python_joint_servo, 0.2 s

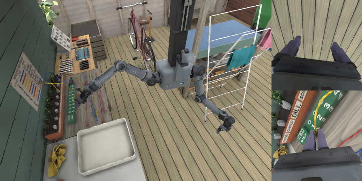R joints 10 134 -71 73 -25 16 29, 117 -971 884, 3 -69 -73, -73 48 -49, 12. L joints 14 4 20 84 -8 -99 -12, 494 392 442, 0 0 -100, 0 100 0, 94. Torso joints 103. Base. Camera 1085 -519 1976, -67 7 -74, 20 98 -9
right.servo_j([0.174, 2.347, -1.241, 1.281, -0.441, 0.279, 0.507])
right.gripper.move(0.012)
left.servo_j([0.248, 0.065, 0.343, 1.470, -0.141, -1.727, -0.208])
left.gripper.move(0.094)
torso.move(0.103)
base.move(0.000, 0.000, 0.000)

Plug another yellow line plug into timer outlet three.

right.servo_j([0.142, 2.407, -1.342, 1.419, -0.313, 0.005, 0.333])
right.gripper.move(0.000)
left.servo_j([0.248, 0.066, 0.341, 1.471, -0.141, -1.728, -0.207])
